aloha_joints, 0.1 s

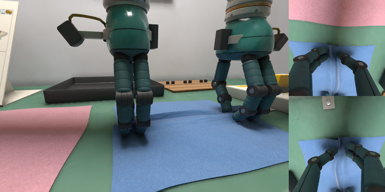R joints 132 93 -100 138 -82 75 73, 375 -240 18, 0 0 -100, -100 5 0, 20, tips 0 -6 146, 12 32 147, -12 30 147. L joints 121 34 -74 111 -87 90 102, 380 -50 18, 0 0 -100, 100 -3 0, 24, tips 0 9 147, 12 -32 146, -12 -32 147. Torso joints 330. Base. Head -14 14. Camera 179 -23 101, 94 -24 -25, -25 -97 0
[2.110, 0.591, -1.295, 1.942, -1.517, 1.575, 1.781, 0.19, 0.000, 0.009, 0.147, 0.012, -0.032, 0.146, -0.012, -0.032, 0.147, 2.302, 1.616, -1.745, 2.414, -1.430, 1.302, 1.280, 0.16, 0.000, -0.006, 0.146, 0.012, 0.032, 0.147, -0.012, 0.030, 0.147, 0.330, 0.000, 0.000, 0.000, -0.248, 0.251]

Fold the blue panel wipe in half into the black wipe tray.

[2.106, 0.589, -1.299, 1.942, -1.517, 1.573, 1.781, 0.12, 0.000, 0.001, 0.144, 0.012, -0.030, 0.146, -0.012, -0.028, 0.146, 2.297, 1.616, -1.748, 2.416, -1.434, 1.298, 1.281, 0.00, 0.000, 0.020, 0.129, 0.012, 0.010, 0.140, -0.012, 0.007, 0.140, 0.330, 0.000, 0.000, 0.000, -0.248, 0.251]
